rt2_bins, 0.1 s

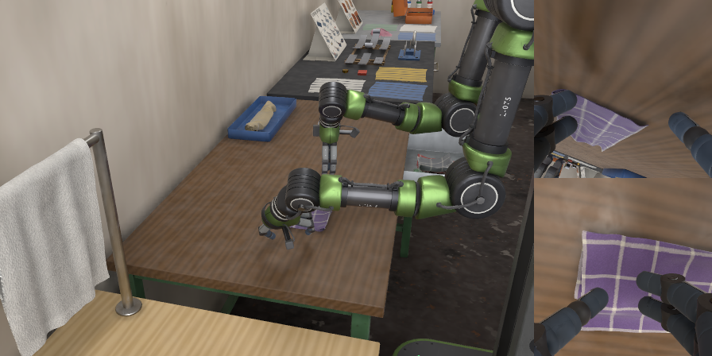R 478 -131 923, 0 7 -100, -26 96 7, 23, tips 0 -21 145, 12 19 147, -12 20 147. L 517 161 879, 0 -64 -76, 93 29 -24, 75, tips 0 47 146, 12 -45 147, -12 -45 147. Base. Camera 224 1233 1585, 28 -85 -45, -96 -30 -3

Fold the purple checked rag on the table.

0 127 128 127 128 128 135 196 128 124 128 128 132 128 128 133 128 126 127 130 131 126 126 121 128 121 128 128 135 128 128 135 128 128 128 128
